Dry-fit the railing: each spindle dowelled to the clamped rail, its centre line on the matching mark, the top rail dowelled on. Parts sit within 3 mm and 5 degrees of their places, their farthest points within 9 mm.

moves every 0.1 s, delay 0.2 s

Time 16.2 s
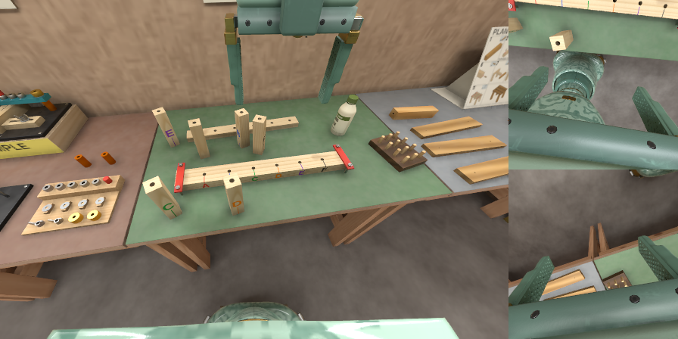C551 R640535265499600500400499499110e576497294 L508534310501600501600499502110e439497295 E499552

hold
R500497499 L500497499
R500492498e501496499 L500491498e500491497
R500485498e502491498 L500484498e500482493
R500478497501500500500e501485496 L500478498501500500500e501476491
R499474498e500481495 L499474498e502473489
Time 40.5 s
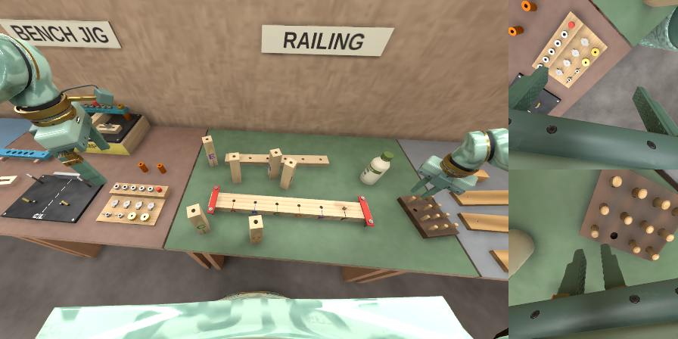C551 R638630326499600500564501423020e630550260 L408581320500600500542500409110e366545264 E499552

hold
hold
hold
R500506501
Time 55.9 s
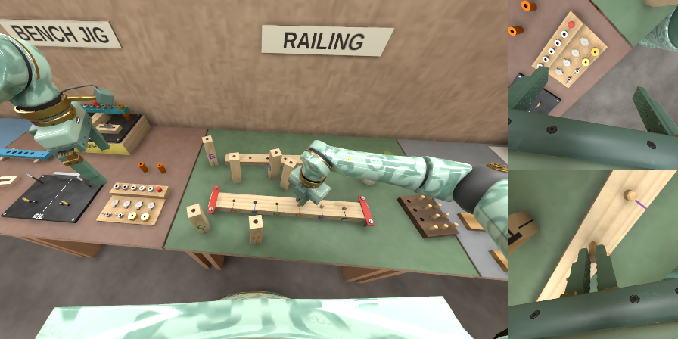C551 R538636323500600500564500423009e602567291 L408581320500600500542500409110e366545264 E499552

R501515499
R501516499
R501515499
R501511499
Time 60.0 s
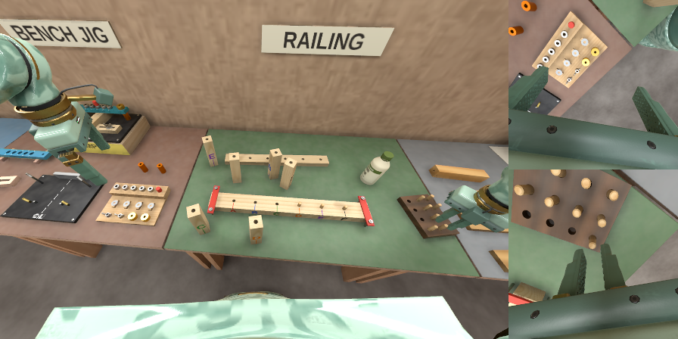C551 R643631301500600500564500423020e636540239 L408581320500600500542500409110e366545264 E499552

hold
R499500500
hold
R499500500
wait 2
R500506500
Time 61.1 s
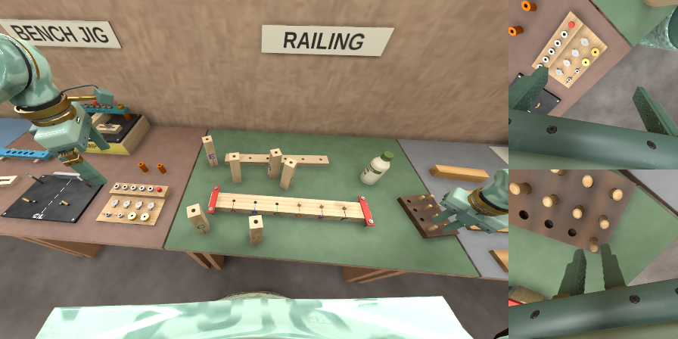C551 R642636301500600500564500423020e636542240 L408581320500600500542500409110e366545264 E499552

R500511500
R500506500
hold
hold
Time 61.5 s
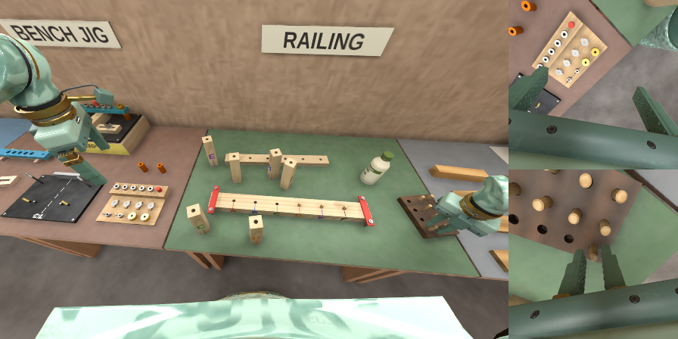C551 R642640301500600500564500423020e635544242 L408581320500600500542500409110e366545264 E499552

R500500499500500500479
hold
hold
hold
hold
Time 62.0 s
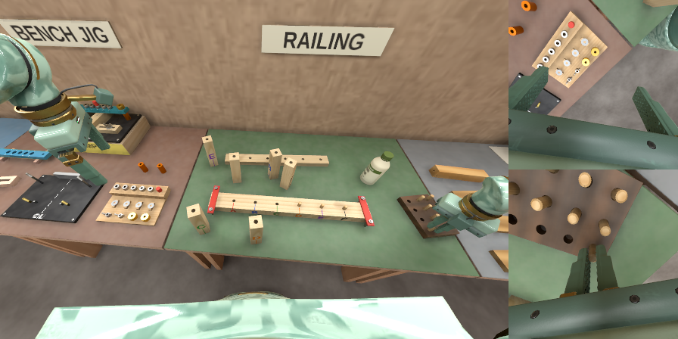C551 R642640301500600500564500423009e635544242 L408581320500600500542500409110e366545264 E499552

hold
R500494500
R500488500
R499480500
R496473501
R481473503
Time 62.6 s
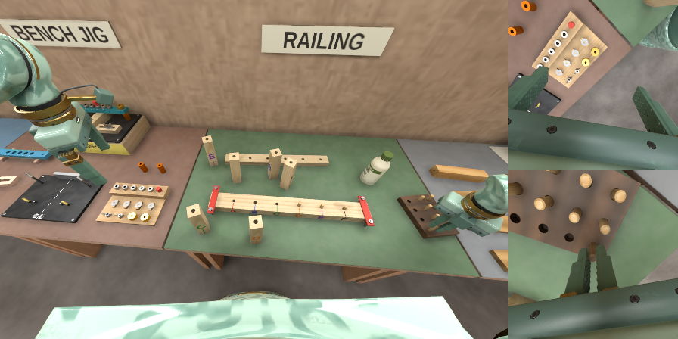C551 R642638301500600500564500423009e635543241 L408581320500600500542500409110e366545264 E499552

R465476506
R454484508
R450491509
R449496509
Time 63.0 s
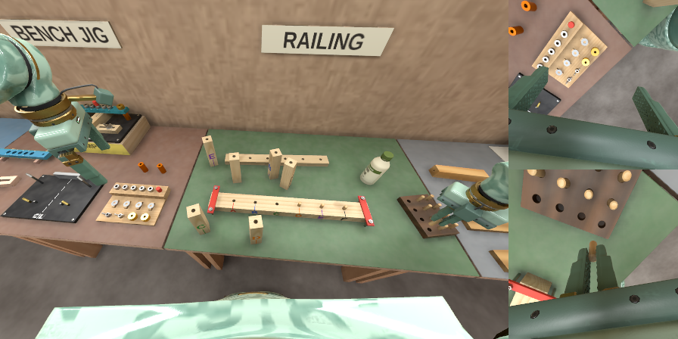C551 R631626303501600500564500423010e636540239 L408581320500600500542500409110e366545264 E499552

R449498509
R449498509
R448499509e494512527
R449499509
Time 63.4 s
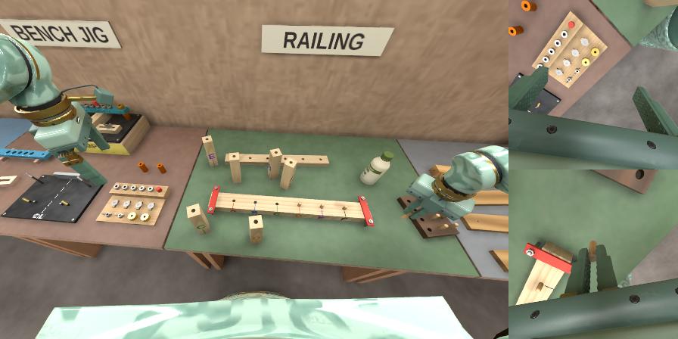C551 R609624307501600500564500423009e635545246 L408581320500600500542500409110e366545264 E499552

R449498510
R449499508
R449498508
R449498509
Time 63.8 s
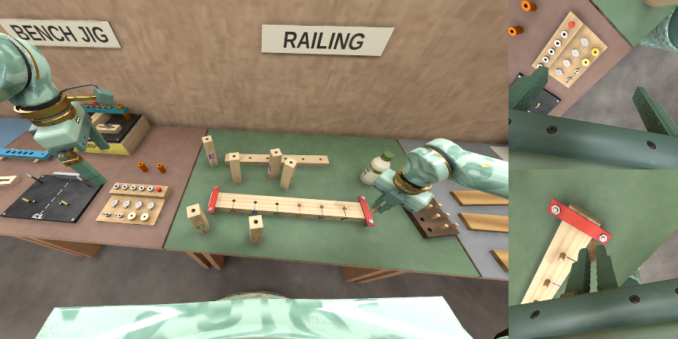C551 R587624311500600500564500423009e630551260 L408580320500600500542500409110e366545264 E499552

R448499509
R448499509e473512538
R449499509e470510537
R449498509e467510535
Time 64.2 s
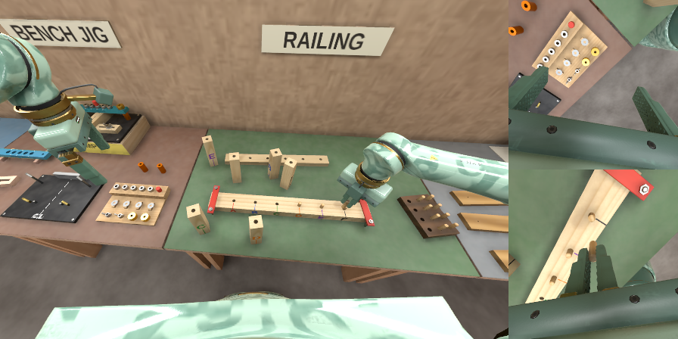C551 R564624315500600500564500423009e620557277 L408580320500600500542500409110e366545264 E499552

R449499508
R448499509
R449500509
R452502508
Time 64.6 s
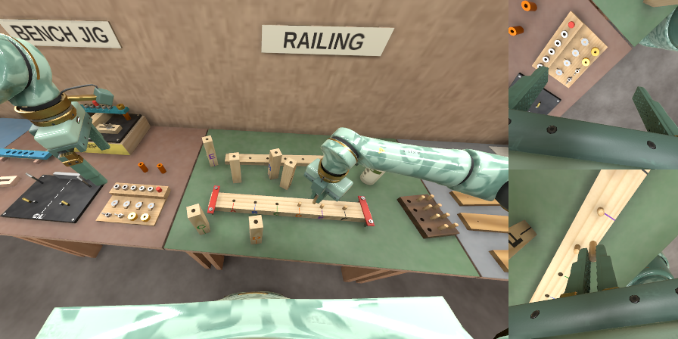C551 R542623320500600500564500423009e604562292 L408581320500600500542500409110e366545264 E499552

R457505507
R470508505
R483509502
R493506500
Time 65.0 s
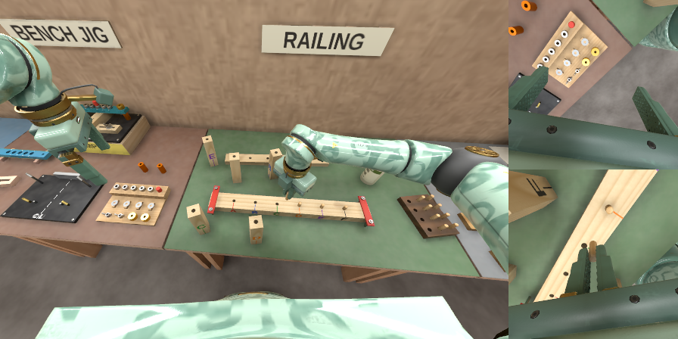C551 R522625323500600500564499423009e588565300 L408581320500600500542500409110e366545264 E499552

hold
R501500500
hold
hold
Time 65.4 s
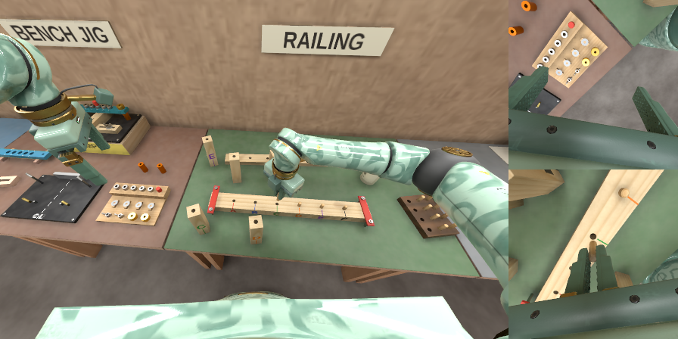C551 R519627324500600500564500423009e586566300 L408581320500600500542500409110e366545264 E499552

hold
hold
R501499499
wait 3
R500506500
R499513500
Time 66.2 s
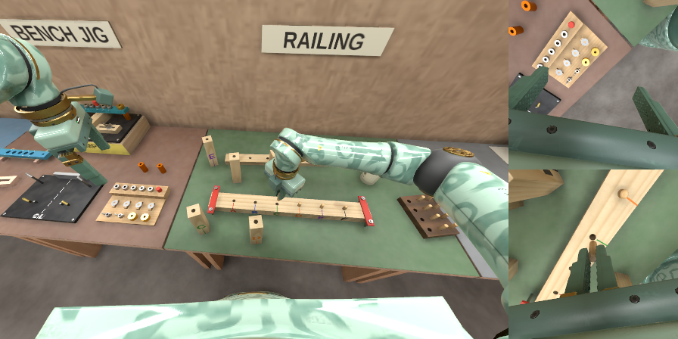C551 R519627324500600500564500423009e587566300 L408581320500600500542500409110e366545264 E499552

R499516500
R499515499
R500513499
R500511500
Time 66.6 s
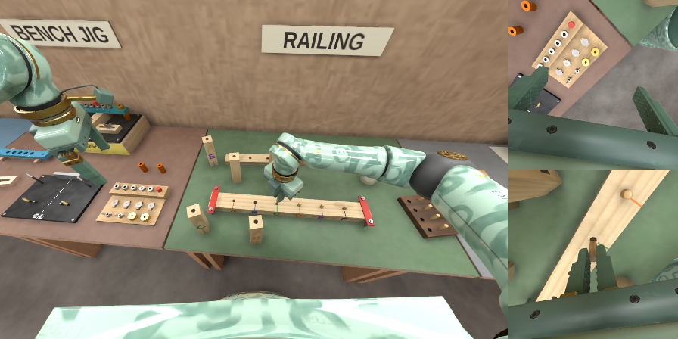C551 R519633324500600500564500423009e586570299 L408581320500600500542500409110e366545264 E499552

R500511500
R501515500
R501514500
R501516499
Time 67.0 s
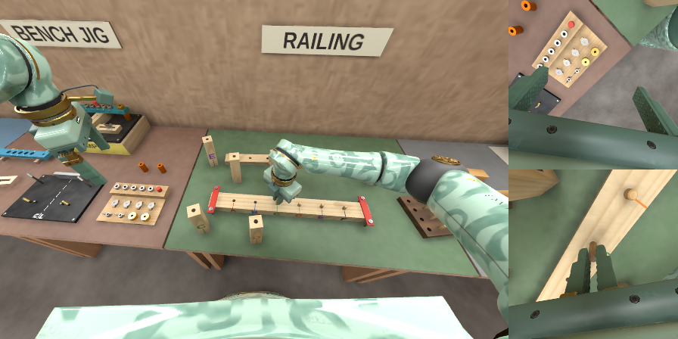C551 R519637324500600500564500423009e585571299 L408581320500600500542500409110e366545264 E499552

R501517499
R501517499
hold
hold
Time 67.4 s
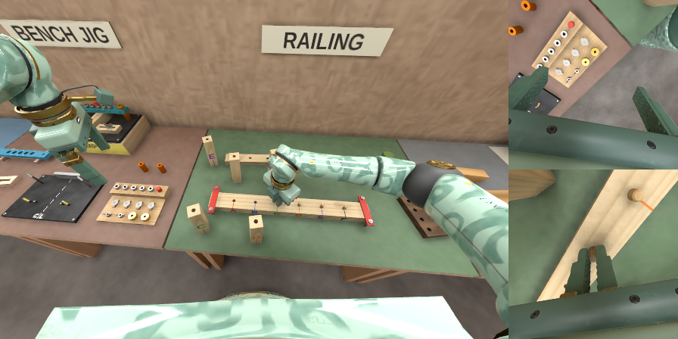C551 R519641324500600500564500423010e584574298 L408581320500600500542500409110e366545264 E499552

hold
R501504499
R501500499500500500511
hold
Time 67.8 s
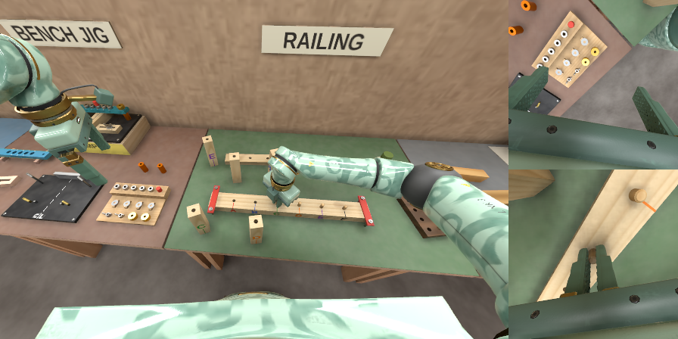C551 R519641324500600500564500423009e584574298 L408581320500600500542500409110e366545264 E499552

hold
hold
R500497500
R500491500
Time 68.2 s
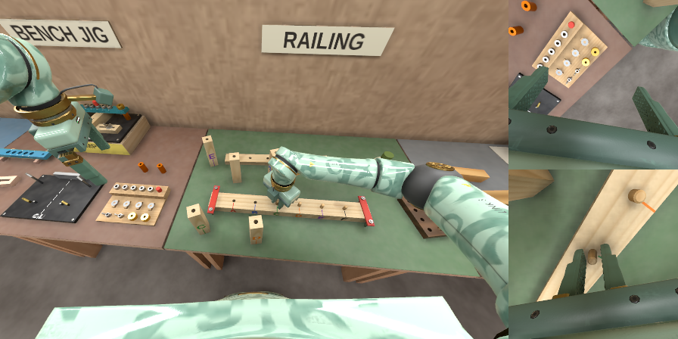C551 R519641324500600500564500423020e585574297 L408580320500600500542500409110e366545264 E499552

R501483500
R505471500
R511463500
R526468501
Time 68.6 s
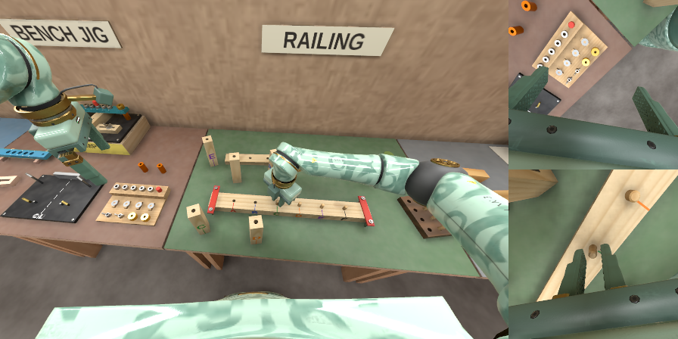C551 R520634324500600500564500423020e587570299 L408581320500600500542500409110e366545264 E499552

R541479501
R551489502
R553496502
R553500502
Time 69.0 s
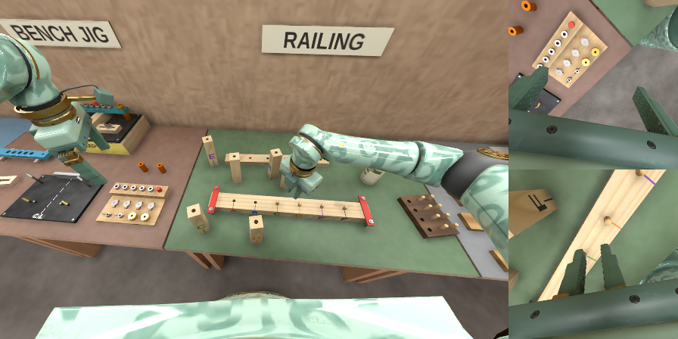C551 R535624324500600501564501423020e601562294 L408581320500600500542500409110e366545264 E499552

R552501501
R552502501
R553502502
R553502502
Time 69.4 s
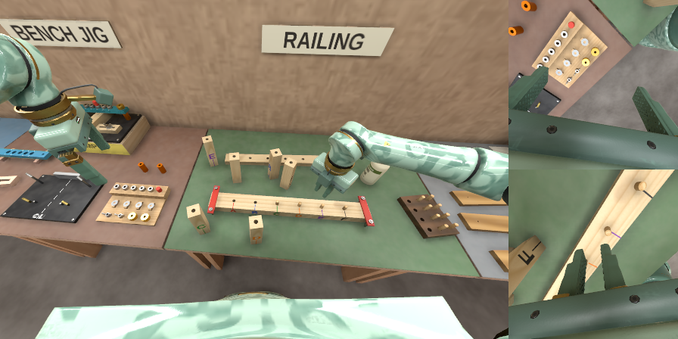C551 R558624325500600500564501423020e615558282 L408581320500600500542500409110e366545264 E499552

R553502502
R552502502
R553501502
R552501502
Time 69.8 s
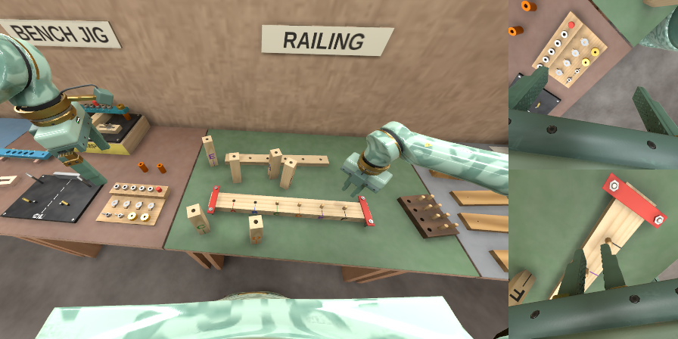C551 R582625326500600500564501423020e625554270 L408581320500600500542500409110e366545264 E499552

R553502501
R553502501
R553502502
R552501502
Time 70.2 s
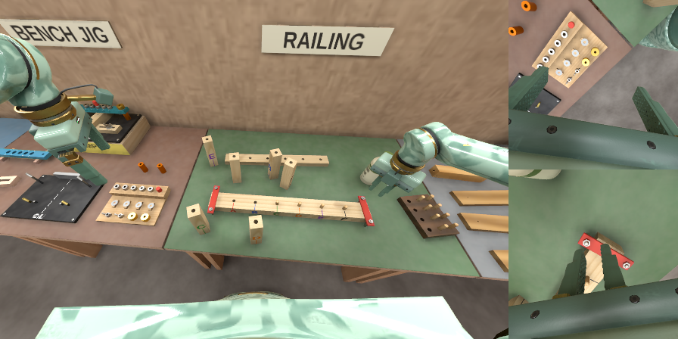C551 R605626326500600500564500423020e630551262 L408581320500600500542500409110e366545264 E499552

R552501502
R553502502
R552503502
R549505501
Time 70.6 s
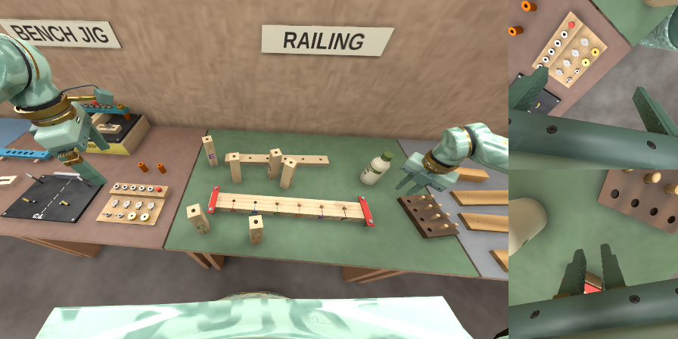C551 R628627327499600500564501423020e631550258 L408581320500600500542500409110e366545264 E499552

R544507501
R531508501500500499500
R518509501
R508506501
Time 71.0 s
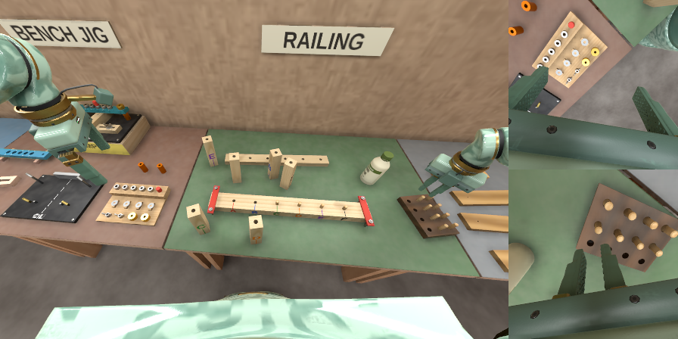C551 R646630327499600500564501423020e629552261 L408581320500600500542500409110e366545264 E499552

hold
hold
hold
hold
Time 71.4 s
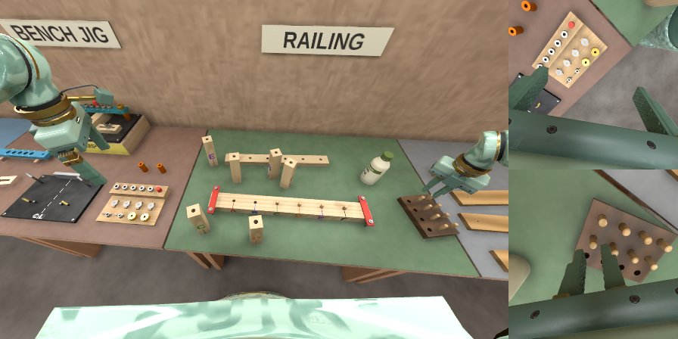C551 R649631328500600500564500423020e629553262 L408581320500600500542500409110e366545264 E499552

hold
hold
R499500500
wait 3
R500506499
R500513499
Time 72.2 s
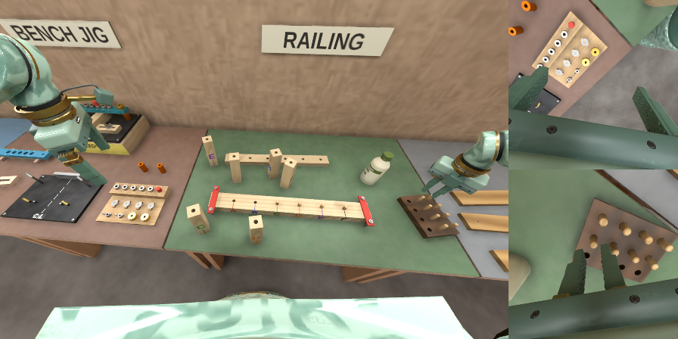C551 R648631328500600500564500423020e629553262 L408581320500600500542500409110e366545264 E499552

R500516499
R500515499
R500513499
R500510500500500500500
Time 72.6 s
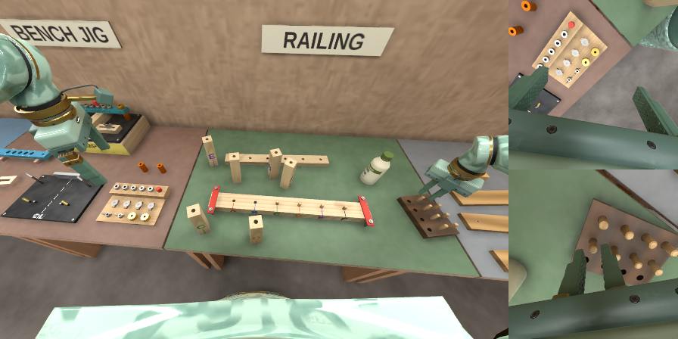C551 R648637328500600500564500423020e627556264 L408581320500600500542500409110e366545264 E499552

R500506500
hold
hold
R500499499500500500479
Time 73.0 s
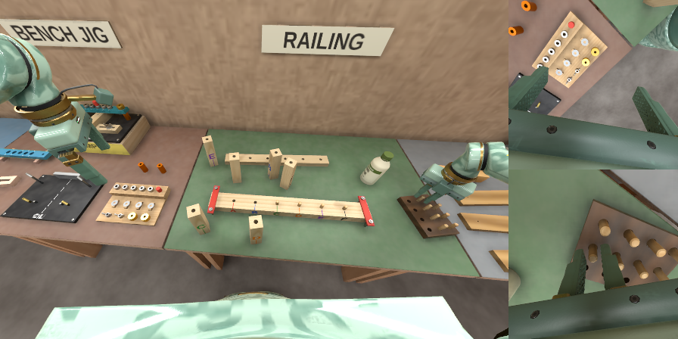C551 R649641328500600500564500423020e627557265 L408581320500600500542500409110e366545264 E499552

hold
hold
hold
hold
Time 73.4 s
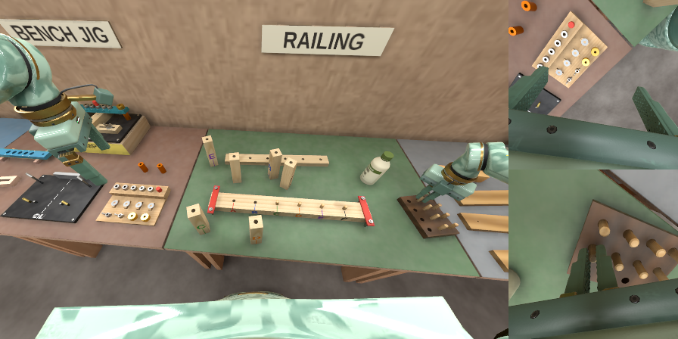C551 R649641327500600500564500423009e627557265 L408581320500600500542500409110e366545264 E499552

hold
R500494500
R499486500
R496475500
R491468499
R474472499
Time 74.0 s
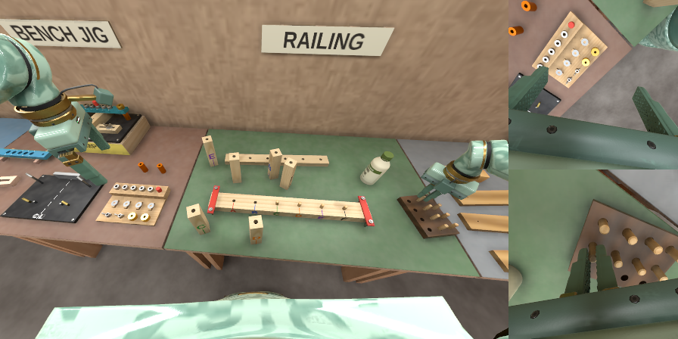C551 R648637327500600500564500423009e628554263 L408581320500600500542500409110e366545264 E499552

R456480499
R447488499e503491496
R445493498
R444497498
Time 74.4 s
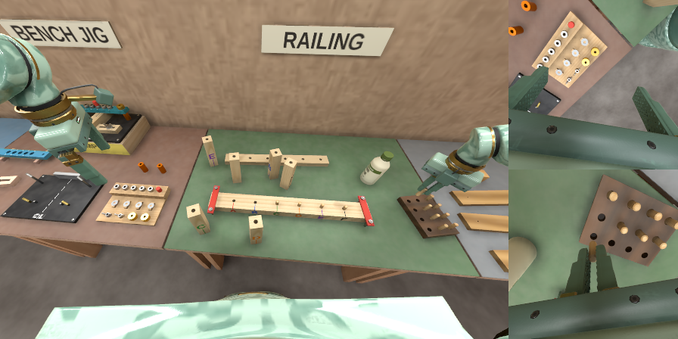C551 R634626327501600500564500423009e631549259 L408581320500600500542500409110e366545264 E499552

R443499499
R443499499
R443499498
R443499498
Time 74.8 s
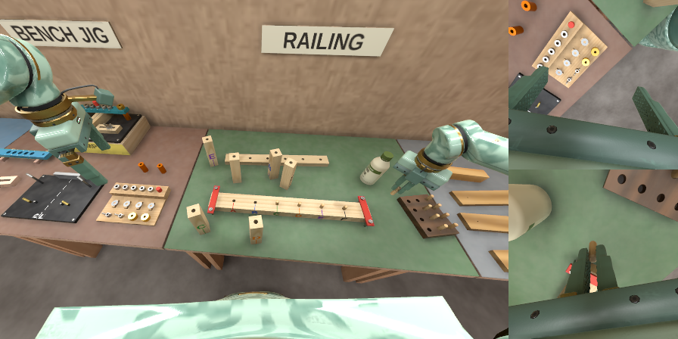C551 R610625327500600500564500423009e630550262 L408581320500600500542500409110e366545264 E499552

R444499499
R444498499
R445498498
R445499498e481507528
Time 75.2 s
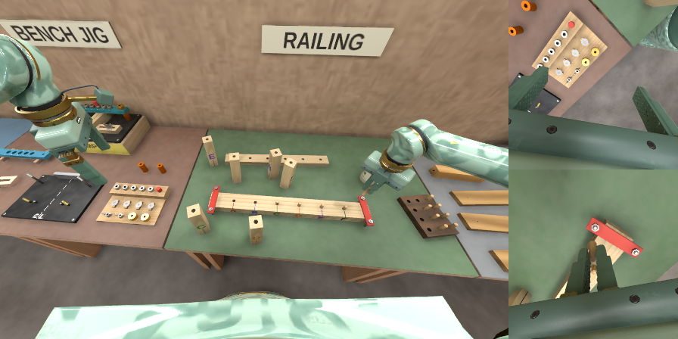C551 R586624327500600500564500423009e625554271 L408581320500600500542500409110e366545264 E499552

R445499499
R445498499
R445498498
R445499498
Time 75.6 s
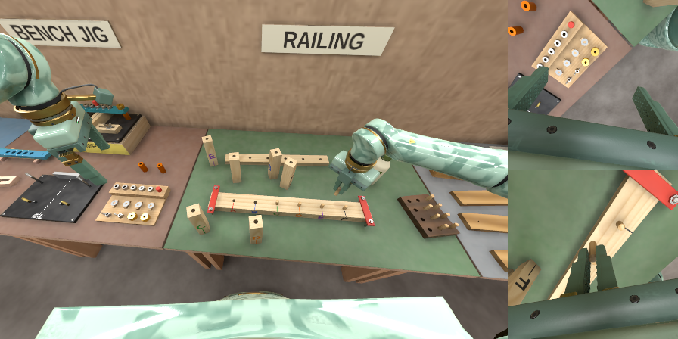C551 R561623326500600500564500423009e614557283 L408580320500600500542500409110e366544264 E499552

R444499498
R445499499
R445498499
R445499498
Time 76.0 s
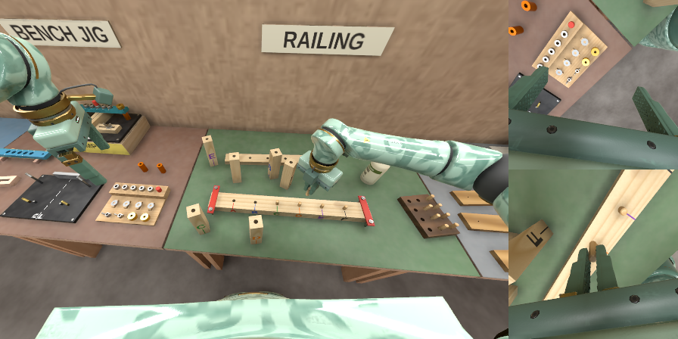C551 R537623326500600500564500423009e599561296 L408580320500600500542500409110e366544264 E499552

R445500498
R448502498
R453505499
R466509499
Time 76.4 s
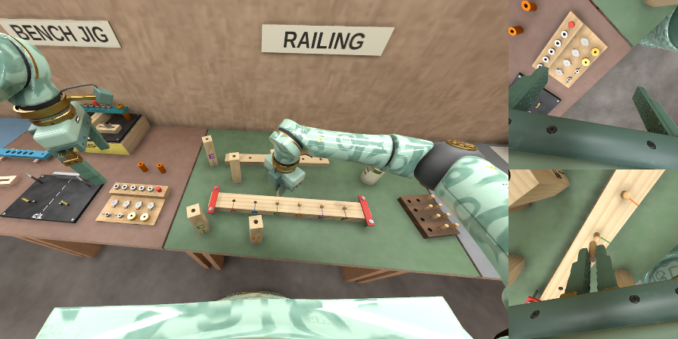C551 R513623326500600499564499423009e578564304 L408580320500600500542500409110e366544264 E499552

R481510499
R492506499
R498501500501500500500
hold
